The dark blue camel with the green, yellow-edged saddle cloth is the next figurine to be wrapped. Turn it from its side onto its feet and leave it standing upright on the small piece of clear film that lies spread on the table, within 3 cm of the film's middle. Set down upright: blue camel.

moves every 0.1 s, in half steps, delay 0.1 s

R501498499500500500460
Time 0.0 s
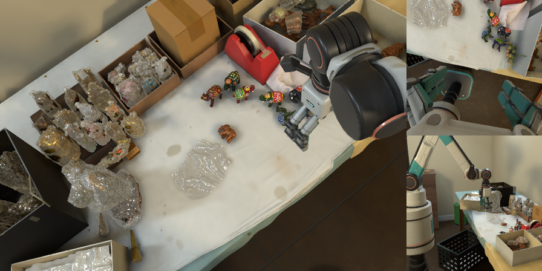C563 R526684334500600500581500559120e553541258

R501502507500504500460
R502508520500510500460
R506518544500518500460
R511530572500530500500
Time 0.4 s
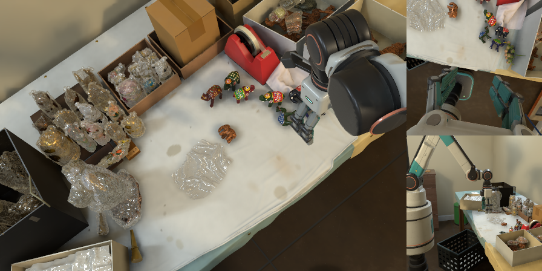C563 R526685337500600500584500554081e552542260

R513542590500536500500
R513550592501536501500
R510556578503530500500
R508564558501518499500
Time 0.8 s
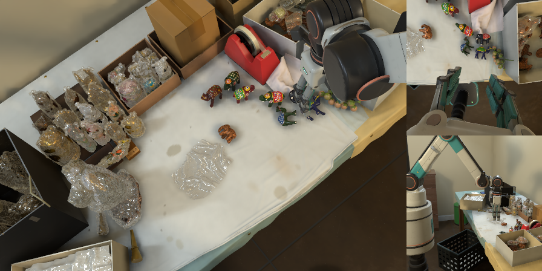C563 R529696357500600500595500531069e551553276

R505556537500508500500
R504538519
R503518506503500500500
hold
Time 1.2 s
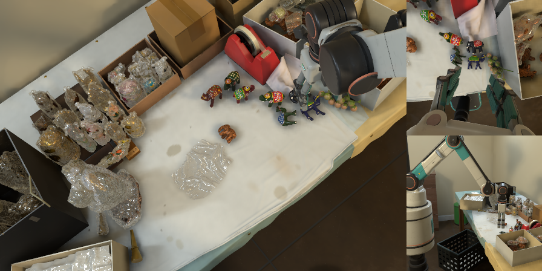C563 R530707364500600499597500525069e550564287

hold
hold
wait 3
R500494497
hold
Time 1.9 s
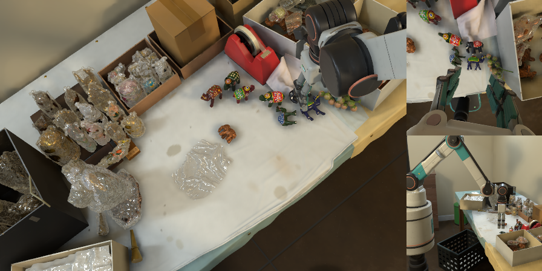C563 R530708364500600500597500525069e550564287

hold
R499500496500500500460
R495512491500500500460
R490528487500500500460
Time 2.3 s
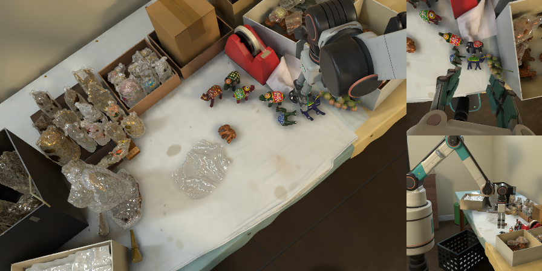C563 R530708364500600500597500525069e550564287

R485544481500500500460
R482554478500500500471
R485552481
R490546487
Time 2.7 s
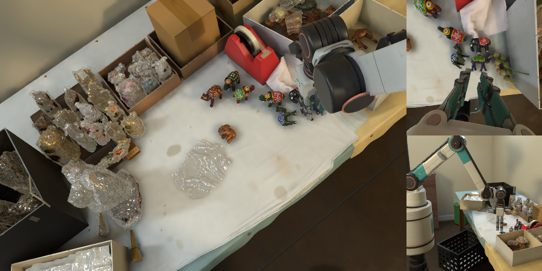C563 R527717361500600500597500525017e546570291

R496540493
R499532496
R500520497
R501510499
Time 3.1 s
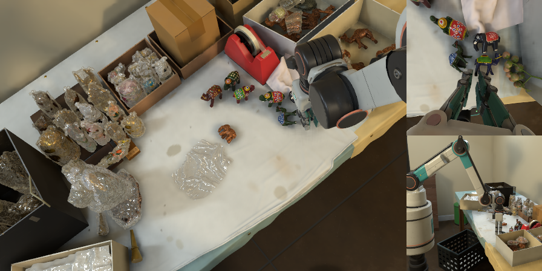C563 R525727359500600500597500525016e544576295

R501502499
hold
hold
R499498499500500500484
hold
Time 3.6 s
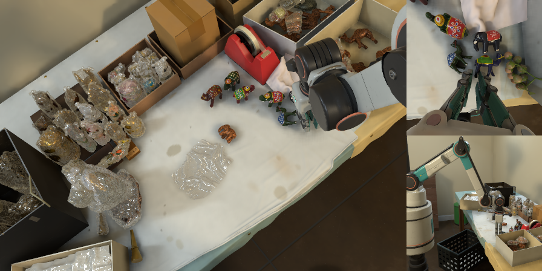C563 R525729359500600500597500525016e544578296

hold
R501496499
R501486499
R502470496
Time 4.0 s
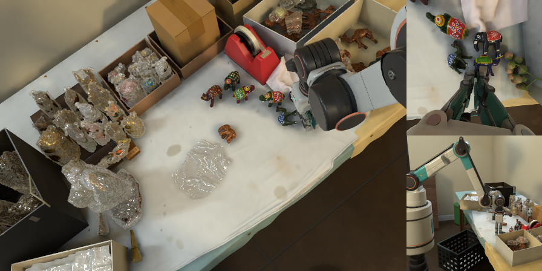C563 R525729359500600500597500525007e544578296

R500450489500490500500
R498434480500470500500
R491442476500444500500
R482468473500416500500
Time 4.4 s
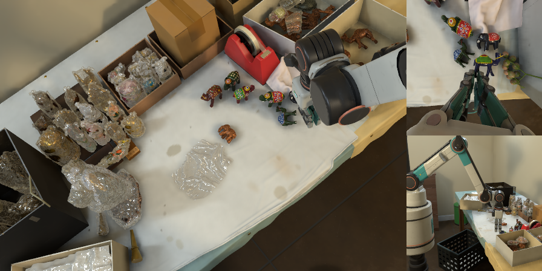C563 R525719357500600500594500535007e545570291

R477490472500400500500
R474498472500396500500
R474502469501394501500
R477508470501394501500
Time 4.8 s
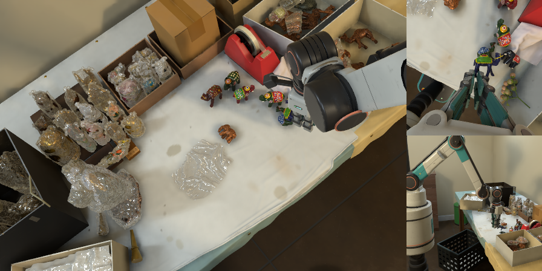C563 R520716351500600500547500588008e543566287

R478522474500406500500
R484542480499428501500
R489550488499452501500
R497544494
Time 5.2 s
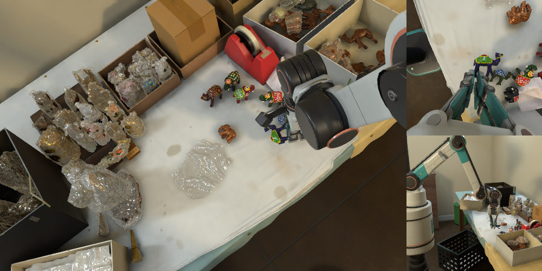C563 R516722346500600500479500598008e539569288

R500528497500496500500
R501510499
hold
hold
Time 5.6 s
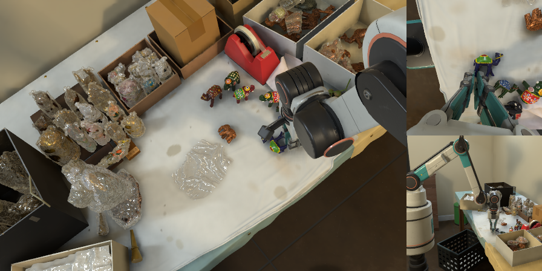C563 R515729345500600499470501595007e537575291

hold
R500498497500500500510
hold
hold
R500496500
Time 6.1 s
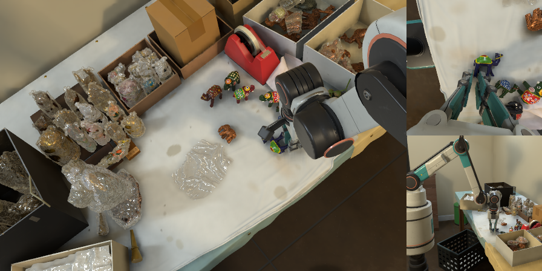C563 R515729345500600499470501596017e537575291

R500488500
R501476499
R496462498500500494500
R484452501500500486500
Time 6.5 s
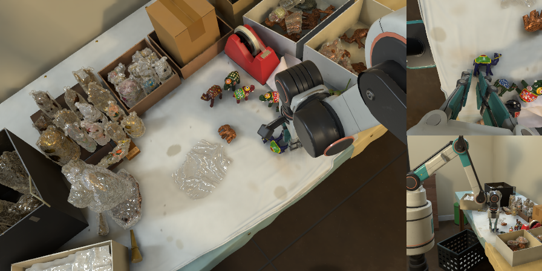C563 R515727345500600499470501596018e537573290

R467460503501500472500
R449480504503500456500
R435494507507502446500
R430498508513504444500
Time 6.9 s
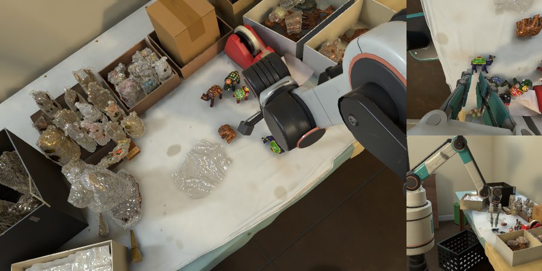C563 R508719346521598500471506596018e529571285

R435496507517504445500
R439496508521506450500
R450496506521506461500
R467498503516504474500
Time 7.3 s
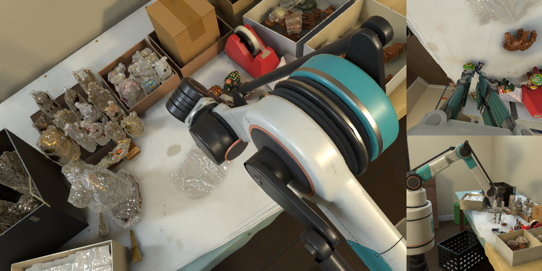C563 R494719348558581509477505597018e509587282

R484498501510502485500
hold
hold
R503498500
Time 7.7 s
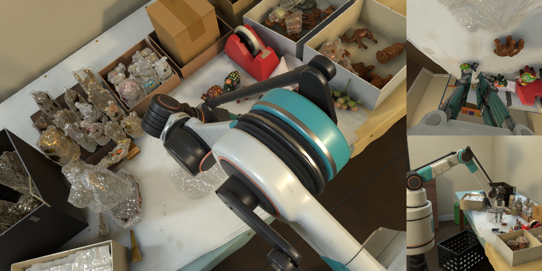C563 R488718349568572514480500598018e502594281

hold
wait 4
R506498500
hold
R504498502
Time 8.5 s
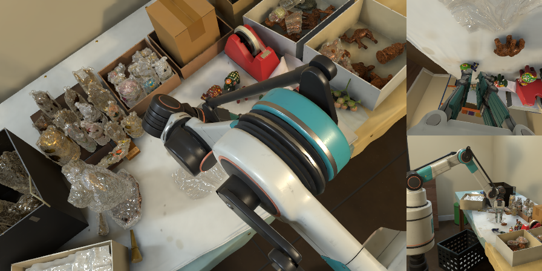C563 R489719349568572514480500598018e502594281

hold
hold
R508510500500498500514
R517522501
R521530502500498500500
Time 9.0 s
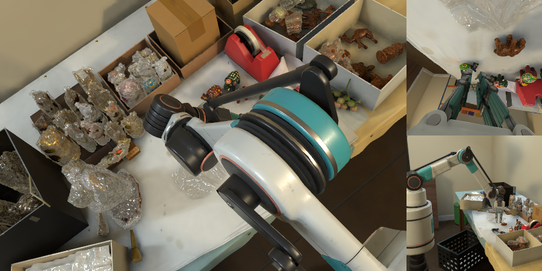C563 R489720349568572515479500598018e502595281

R521530502
R520526503
R521520505
R517512503
